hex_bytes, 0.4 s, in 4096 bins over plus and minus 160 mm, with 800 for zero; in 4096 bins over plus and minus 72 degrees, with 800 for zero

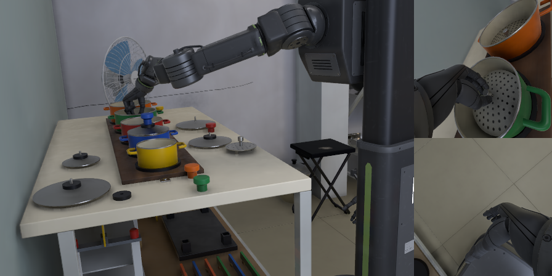R 533 736 1570, -76 64 -15, 53 73 43, 81, tips 13 -10 103, 18 89 104, 3 90 105, -11 90 102, -24 88 86. L -273 269 1482, -3 100 -1, 90 2 -43, 11, tips 13 -26 104, 19 -51 105, 5 -48 106, -8 -36 47, -18 -35 43. Base. Camera 1177, -1 24 97, 100 6 0

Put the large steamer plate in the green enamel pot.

8008008008008008000008008008008008008008008008008008008008008008007F87F969D7ED8107EB9C780187980280377A80080075480180181E8367FA80381E800800800
